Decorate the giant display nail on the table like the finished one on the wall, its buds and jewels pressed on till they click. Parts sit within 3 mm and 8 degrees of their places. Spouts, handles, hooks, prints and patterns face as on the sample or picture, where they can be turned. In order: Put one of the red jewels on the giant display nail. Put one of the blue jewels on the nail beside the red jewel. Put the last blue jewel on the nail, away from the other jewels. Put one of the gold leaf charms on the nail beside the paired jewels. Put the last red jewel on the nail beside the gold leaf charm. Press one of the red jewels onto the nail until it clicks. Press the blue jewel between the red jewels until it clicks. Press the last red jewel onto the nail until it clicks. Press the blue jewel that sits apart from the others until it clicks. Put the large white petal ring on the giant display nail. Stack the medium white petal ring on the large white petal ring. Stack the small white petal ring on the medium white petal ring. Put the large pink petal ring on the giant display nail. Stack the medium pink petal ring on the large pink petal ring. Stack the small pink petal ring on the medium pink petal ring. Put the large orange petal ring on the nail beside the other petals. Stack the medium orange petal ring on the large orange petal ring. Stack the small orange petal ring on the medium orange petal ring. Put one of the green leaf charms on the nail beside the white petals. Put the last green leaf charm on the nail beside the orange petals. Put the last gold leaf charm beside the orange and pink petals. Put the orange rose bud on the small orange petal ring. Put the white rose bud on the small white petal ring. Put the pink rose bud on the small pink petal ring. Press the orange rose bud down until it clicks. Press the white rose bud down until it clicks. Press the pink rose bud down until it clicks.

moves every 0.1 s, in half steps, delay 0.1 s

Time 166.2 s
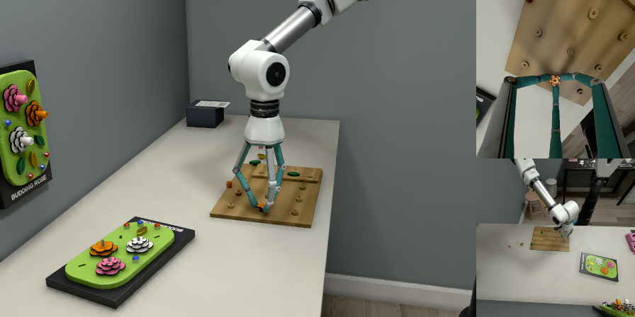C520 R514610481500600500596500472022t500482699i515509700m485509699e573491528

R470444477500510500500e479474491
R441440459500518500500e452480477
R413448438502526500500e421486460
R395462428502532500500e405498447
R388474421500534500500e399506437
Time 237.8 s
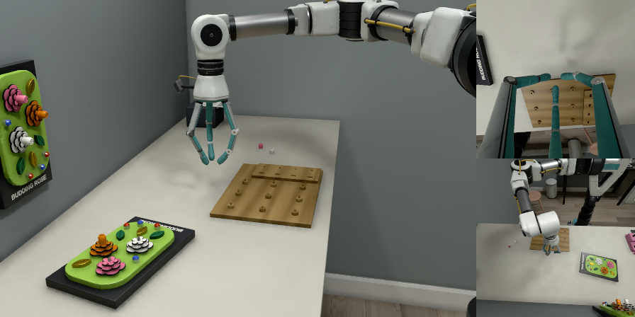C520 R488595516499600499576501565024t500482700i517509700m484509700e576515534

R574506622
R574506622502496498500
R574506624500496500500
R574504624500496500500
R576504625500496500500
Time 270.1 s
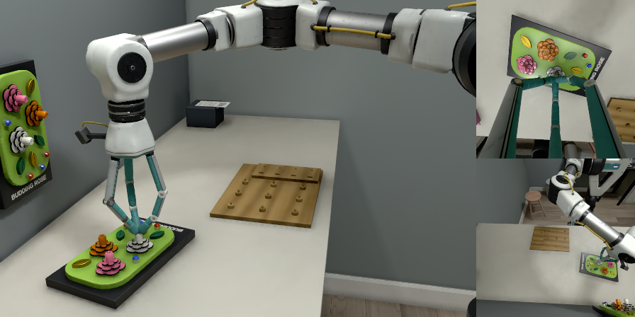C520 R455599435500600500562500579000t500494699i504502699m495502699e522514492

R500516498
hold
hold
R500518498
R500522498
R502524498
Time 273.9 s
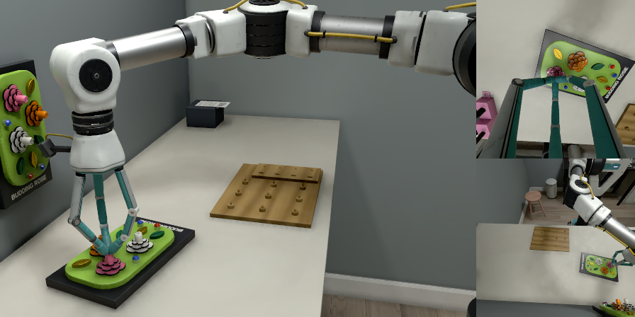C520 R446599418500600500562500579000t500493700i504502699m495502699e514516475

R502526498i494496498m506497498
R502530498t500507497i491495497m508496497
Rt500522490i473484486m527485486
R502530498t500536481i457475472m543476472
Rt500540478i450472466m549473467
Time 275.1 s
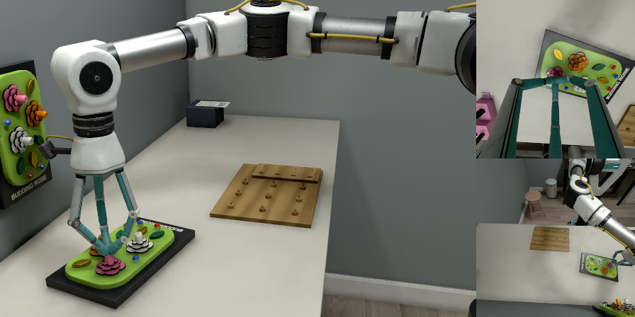C520 R446600418500600500562500579000t500494699i503502698m496501698e514517475

R512426511t500513495i483491493m517492493
R524396522t500487502i507504501m494505501
R536392532t500455505i545526504m456527504
R537404537t500431502i558534503m436538501
R532420533t500441497i556532498m445532498
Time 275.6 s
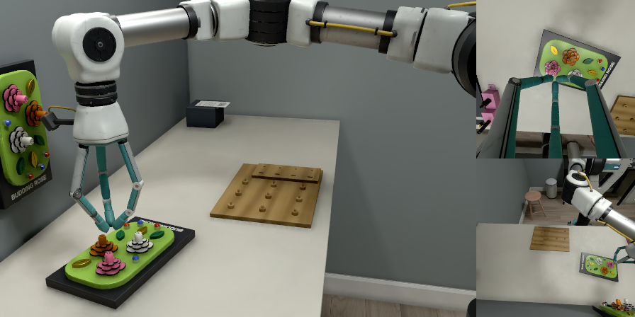C520 R449584422500600500562500579056t500463704i529517704m470517704e518507482

R526440524
R517458514
R511476506
hold
hold
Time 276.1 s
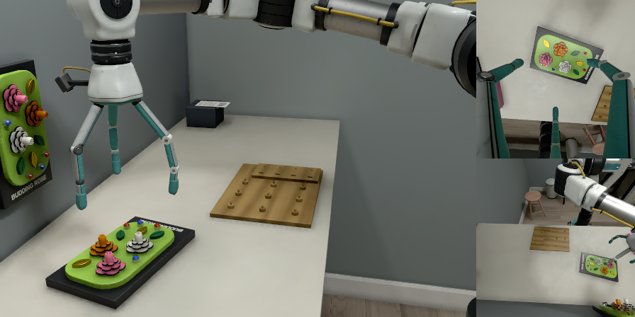C520 R453575426500600500561500579150t500419699i570540700m430540700e520503485

hold
hold
hold
R501500496
hold
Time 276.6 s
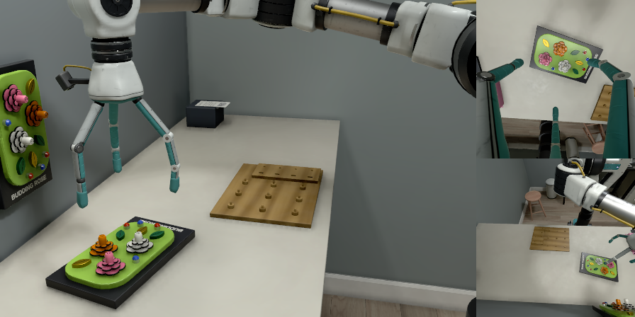C520 R454574427500600500562500579150t500419699i571541700m430540700e520503485

hold
hold
hold
hold
hold
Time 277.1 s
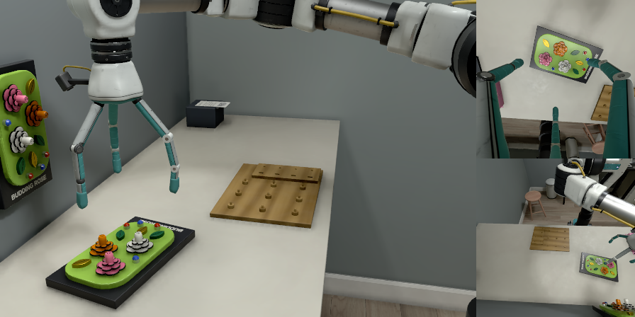C520 R454574426500600500562500579150t500419699i571541700m430540700e520503485

done
